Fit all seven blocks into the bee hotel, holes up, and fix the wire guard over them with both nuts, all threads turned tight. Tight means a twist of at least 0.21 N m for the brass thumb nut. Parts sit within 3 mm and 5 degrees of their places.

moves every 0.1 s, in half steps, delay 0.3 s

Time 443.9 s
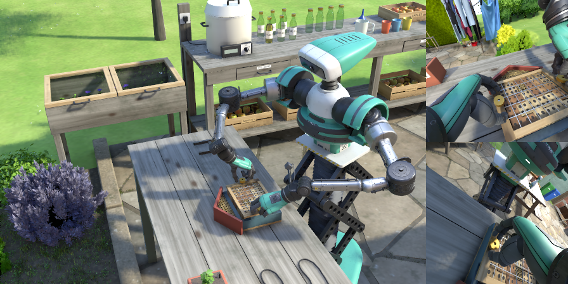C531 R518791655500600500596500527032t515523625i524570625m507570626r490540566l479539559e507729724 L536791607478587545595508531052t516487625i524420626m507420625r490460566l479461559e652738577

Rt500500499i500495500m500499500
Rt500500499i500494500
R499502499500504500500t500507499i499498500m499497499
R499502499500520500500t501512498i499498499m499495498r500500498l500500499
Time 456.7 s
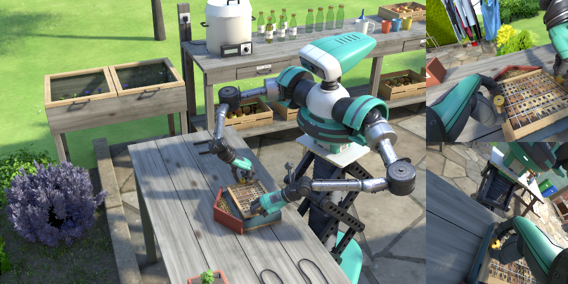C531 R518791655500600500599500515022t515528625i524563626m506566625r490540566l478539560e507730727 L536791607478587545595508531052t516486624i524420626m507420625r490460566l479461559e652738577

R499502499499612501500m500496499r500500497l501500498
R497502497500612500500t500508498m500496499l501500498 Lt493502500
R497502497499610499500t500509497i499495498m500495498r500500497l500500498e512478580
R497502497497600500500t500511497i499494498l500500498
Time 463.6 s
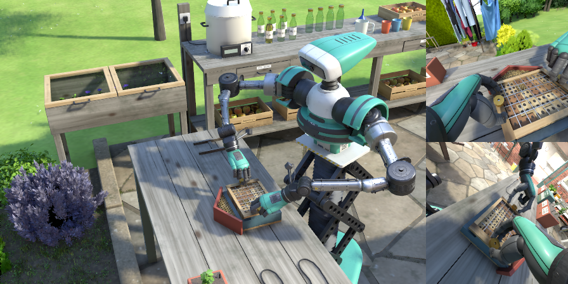C531 R518791655500600501533501406020t516528624i524563625m506563625r490541559l479541553e508724757 L536791607478587545595508531051t516486624i524420626m507420625r490460566l479461559e652738577

R496502499500586500500r500501498l500501499
R497502497500596500500
R497500497499604501500
R497500497499610501500e484520427
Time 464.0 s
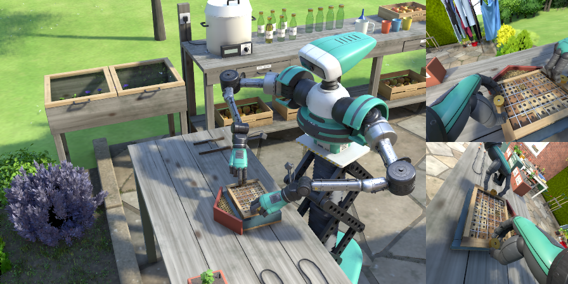C531 R518791655500600500476500403020t515528624i524563625m506564625r490542557l478541552e509725760 L536791607478587545595508532052t516487624i524420626m507420625r490460566l479461559e652738577

R497500497499612501500
R497500497500612500500
R497500497501608501500e500526394
R499500499501584501500
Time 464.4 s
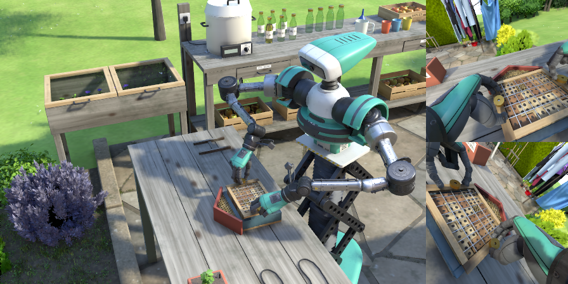C531 R518792655500600499416500446020t515528624i524562625m506564625r490542556l478542551e506730746 L536791607478587545595508532052t516487624i524420626m507420625r490460566l479461559e652738577

R499498499501556501500
R500500500501528499500
Rt501507499i499498500m500495499r500501500 Lt492502500
hold
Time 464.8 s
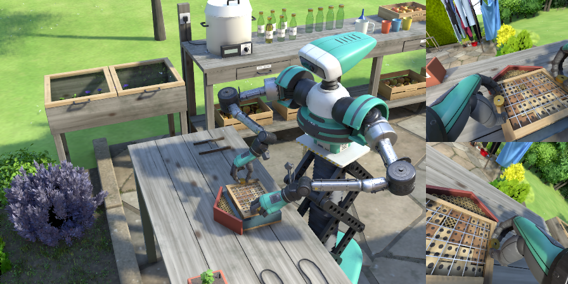C531 R518792655500600499400500504020t515528624i524562625m506563625r490542556l478542551e507735730 L536791607478587545595508532052t516487624i524420626m507420625r490460566l479461559e652738577

R499500499501500501500m500495498
R499500499t501508498
hold
Rt501506498i500498499m500496498
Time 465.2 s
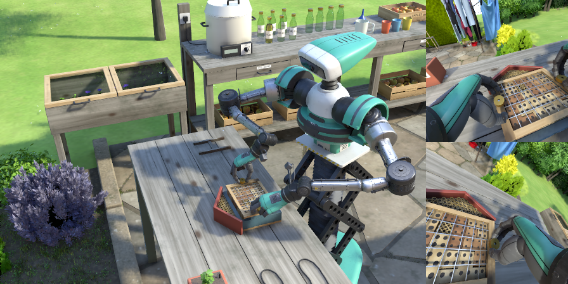C531 R518792655500600500400500508020t515528625i523563625m506564626r490543556l478542551e507735729 L536791607478587545595508531052t516487624i524420626m507420625r490460566l479461559e652738577

Rt500502500i500499500m500499500
R499498499500496500500t500499500i500501500m500501500
R499498499500482500500t500499500i500502500m500501500
R499498499501464499500t500498500i500502500m500502500
R499498499501434499500t500498500i500503500m500503500e492474557
R497500500500408500500t500495500i500506500m500506500r500499501l500499501
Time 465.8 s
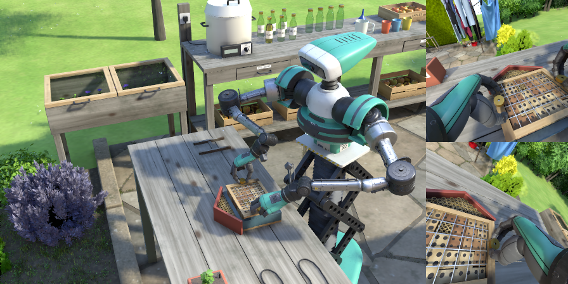C531 R518791655499600500400499506023t515526625i524563625m506565626r490543556l478542551e507735730 L536791607478587545595508531052t516486624i524420626m507420625r490460566l479461559e652738577

R497502500500392500500t500496500r500498504l500500503
R499500499501388499500t500499500r500499503l500499504e509474604
R500500500500390497500r500499506l501497504
R500500500500392497500r500499505l501498504e514472569 Lt492503500
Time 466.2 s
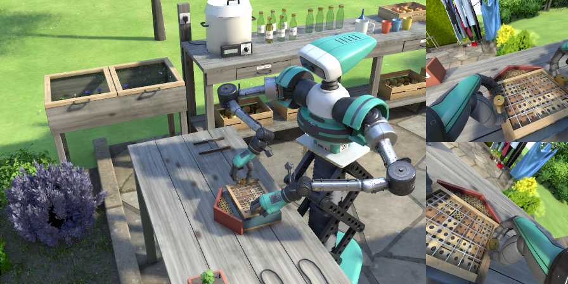C531 R518791655500600500410500456032t515522625i524568625m506569626r490542557l478541552e506730745 L536791607478587545595508531051t516486624i524420626m507420625r490460566l479461559e652738577

R499502499499402499500r500499505l501499503e508466542
R497500497499412499500r500500502
R497498497500418497500r500500502l500500502
R499498499500420497500
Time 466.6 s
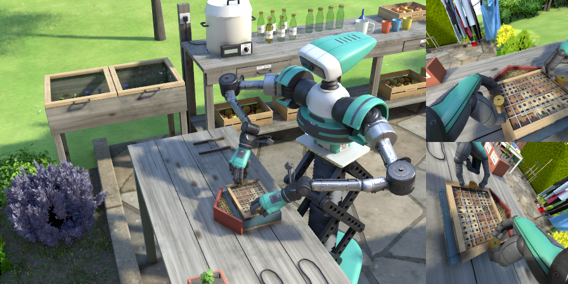C531 R518791655500600501467501406034t515522625i524570625m506571626r490540564l479539557e508724759 L536791607478587545595508531051t516486625i524420626m507420625r490460566l479461559e652738577

R499498499499420499500
R500500497499416499500 Lt492503499
R500500497500404497500
R501500499500396497500
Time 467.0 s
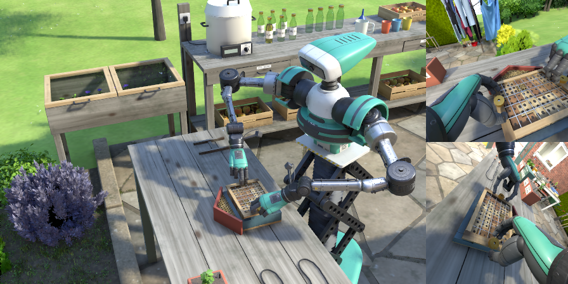C531 R518791655500600501524501403033t515522625i524570625m506571626r490540566l479539560e508723757 L536791607478587545595508531052t516487625i524420626m507420625r490460566l479461559e652738577

R501498499499390499500
R499500499500388500500
R499500499500388500500e499504395
R499500499503396500500
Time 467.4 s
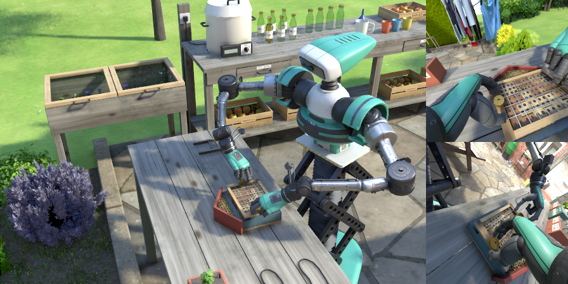C531 R518791655500600500580500440033t515522625i524570625m506571626r490540566l479539560e506728745 L536791607478587545595508532052t516487624i524420626m507420625r490460566l479461559e652738577

R499498499501422501500
R499500499501450501500
R497502500501476501500
hold
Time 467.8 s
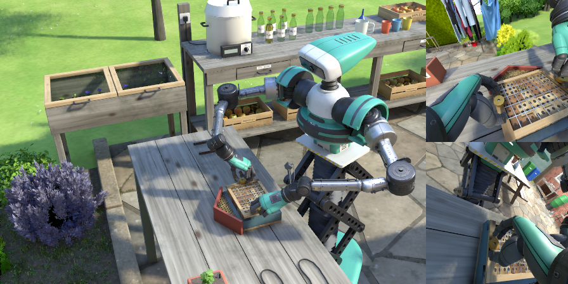C531 R518791655501600499599499512033t515522625i524570625m506571626r490540566l479539560e507729727 L536791607478587545595508532052t516487624i524420626m507420625r490460566l479461559e652738577

hold
Lt492502500
Rt500505500i500496500m500495500
R500502500t500506500i500495500m500494500
